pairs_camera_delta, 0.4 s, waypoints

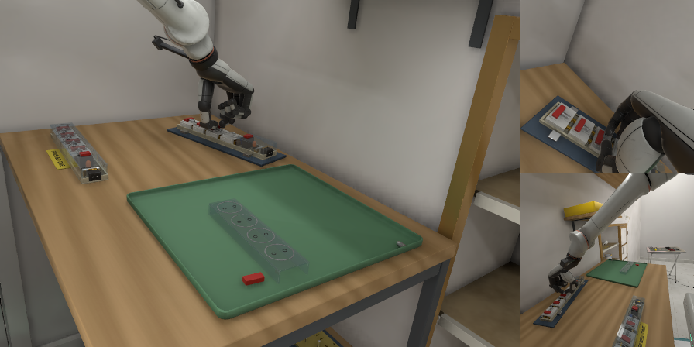R -104 -111 1107, -8 92 38, 66 -24 72, 0, tips 24 51 154, 26 82 156, 9 62 106, -14 57 94, -30 56 85. Camera 365, 8 -92 -38

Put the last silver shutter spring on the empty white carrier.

position x=+14 y=-18 z=-19 grip=+1 thumb thumb_x=+0 thumb_y=+1 thumb_z=-1 index index_x=+0 index_y=+0 index_z=+0 middle middle_x=+0 middle_y=+0 middle_z=+0 ring ring_x=+0 ring_y=+0 ring_z=+0 little little_x=+0 little_y=+0 little_z=+0
